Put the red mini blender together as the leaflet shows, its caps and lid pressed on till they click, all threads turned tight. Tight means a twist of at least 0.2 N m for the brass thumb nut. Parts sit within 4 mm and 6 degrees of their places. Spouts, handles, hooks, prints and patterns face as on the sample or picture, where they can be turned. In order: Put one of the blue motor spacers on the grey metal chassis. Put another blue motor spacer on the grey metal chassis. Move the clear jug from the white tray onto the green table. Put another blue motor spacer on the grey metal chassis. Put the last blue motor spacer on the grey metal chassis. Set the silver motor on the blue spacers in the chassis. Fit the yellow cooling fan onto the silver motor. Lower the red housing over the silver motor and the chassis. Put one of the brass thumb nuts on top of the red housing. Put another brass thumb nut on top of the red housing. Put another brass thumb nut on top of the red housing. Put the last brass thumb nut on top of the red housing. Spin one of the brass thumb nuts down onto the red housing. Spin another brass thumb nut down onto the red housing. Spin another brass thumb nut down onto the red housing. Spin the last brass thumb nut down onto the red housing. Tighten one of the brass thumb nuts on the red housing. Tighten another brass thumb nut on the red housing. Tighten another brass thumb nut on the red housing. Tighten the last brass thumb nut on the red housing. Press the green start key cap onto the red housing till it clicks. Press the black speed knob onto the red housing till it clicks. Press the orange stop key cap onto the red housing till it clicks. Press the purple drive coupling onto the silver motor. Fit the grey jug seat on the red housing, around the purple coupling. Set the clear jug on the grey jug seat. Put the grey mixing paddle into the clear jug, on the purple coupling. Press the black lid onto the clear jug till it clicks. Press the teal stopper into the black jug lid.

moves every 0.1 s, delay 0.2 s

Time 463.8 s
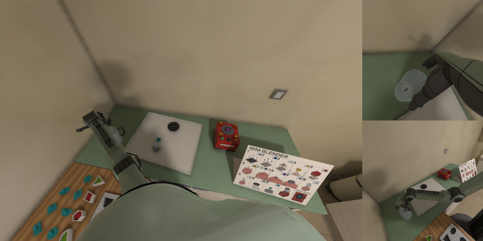C549 R366678381500600500454500589115t519487647i531626649m508626650r487548580e443636295 E471549

R502516497
R502520497
R501519499
R500516500
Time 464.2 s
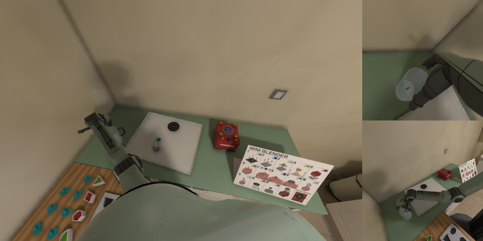C549 R366682380500600500454500589115t519487647i531626649m508626650r487548580e444638294 E471549

R500511500
R500506500
hold
hold
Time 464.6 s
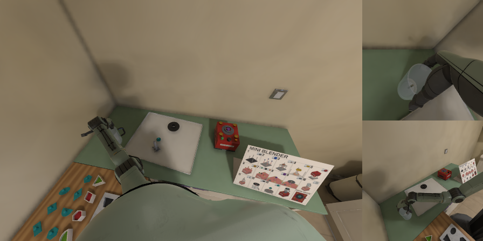C549 R366689380500600500454500589115t519487647i531626649m508626650r487548580e444639294 E471549

Rm500498499
Rm500495499
R500501500499500500500m500492500
Rm500491500
hold
